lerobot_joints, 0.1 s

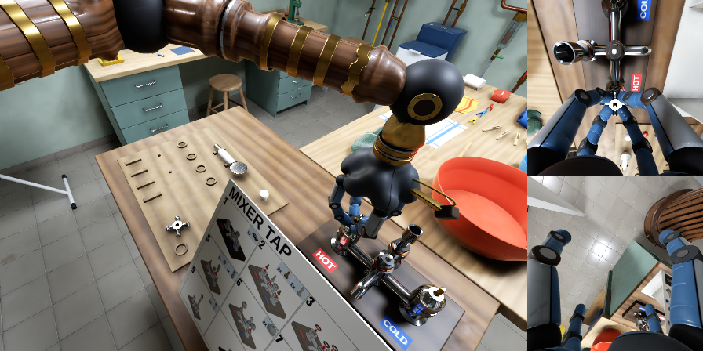R joints -37 104 80 117 73 92 8, 558 -415 323, 0 0 -100, 0 100 0, 195, tips 0 -110 179, 109 0 179, 0 109 179, -109 0 179. L joints 41 91 -97 89 -89 83 -73, 755 226 141, 0 0 -100, -52 -85 0, 20, tips 0 21 179, 20 0 179, 0 -19 179, -19 0 179. Torso joints 350. Base. Camera 439 43 569, 32 62 -71, 91 -41 4
{"right_j1.pos": -36.8, "right_j2.pos": 103.9, "right_j3.pos": 80.5, "right_j4.pos": 116.9, "right_j5.pos": 73.5, "right_j6.pos": 91.9, "right_j7.pos": 8.5, "right_grip.pos": 100, "right_thumb_x.pos": 0.0, "right_thumb_y.pos": -109.6, "right_thumb_z.pos": 178.9, "right_index_x.pos": 109.4, "right_index_y.pos": 0.0, "right_index_z.pos": 179.0, "right_middle_x.pos": 0.0, "right_middle_y.pos": 109.4, "right_middle_z.pos": 179.0, "right_ring_x.pos": -109.4, "right_ring_y.pos": 0.0, "right_ring_z.pos": 179.0, "left_j1.pos": 41.0, "left_j2.pos": 91.4, "left_j3.pos": -96.5, "left_j4.pos": 89.4, "left_j5.pos": -88.8, "left_j6.pos": 83.3, "left_j7.pos": -73.1, "left_grip.pos": 10, "left_thumb_x.pos": 0.0, "left_thumb_y.pos": 20.7, "left_thumb_z.pos": 178.8, "left_index_x.pos": 20.4, "left_index_y.pos": 0.0, "left_index_z.pos": 179.5, "left_middle_x.pos": 0.5, "left_middle_y.pos": -18.7, "left_middle_z.pos": 179.0, "left_ring_x.pos": -18.8, "left_ring_y.pos": 0.2, "left_ring_z.pos": 179.3, "t1.pos": 350.1, "forward.pos": 0.0, "left.pos": 0.0, "turn_left.pos": 0.0}

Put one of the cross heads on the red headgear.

{"right_j1.pos": -36.8, "right_j2.pos": 103.9, "right_j3.pos": 80.5, "right_j4.pos": 116.9, "right_j5.pos": 73.5, "right_j6.pos": 91.9, "right_j7.pos": 8.5, "right_grip.pos": 100, "right_thumb_x.pos": 0.0, "right_thumb_y.pos": -109.6, "right_thumb_z.pos": 178.9, "right_index_x.pos": 109.4, "right_index_y.pos": 0.0, "right_index_z.pos": 179.0, "right_middle_x.pos": 0.0, "right_middle_y.pos": 109.4, "right_middle_z.pos": 179.0, "right_ring_x.pos": -109.4, "right_ring_y.pos": 0.0, "right_ring_z.pos": 179.0, "left_j1.pos": 41.0, "left_j2.pos": 91.4, "left_j3.pos": -96.5, "left_j4.pos": 89.4, "left_j5.pos": -88.8, "left_j6.pos": 83.3, "left_j7.pos": -73.1, "left_grip.pos": 13, "left_thumb_x.pos": 0.0, "left_thumb_y.pos": 24.0, "left_thumb_z.pos": 179.2, "left_index_x.pos": 23.8, "left_index_y.pos": 0.0, "left_index_z.pos": 179.9, "left_middle_x.pos": 0.4, "left_middle_y.pos": -22.1, "left_middle_z.pos": 179.5, "left_ring_x.pos": -22.2, "left_ring_y.pos": 0.2, "left_ring_z.pos": 179.8, "t1.pos": 350.1, "forward.pos": -0.1, "left.pos": 0.1, "turn_left.pos": 0.0}
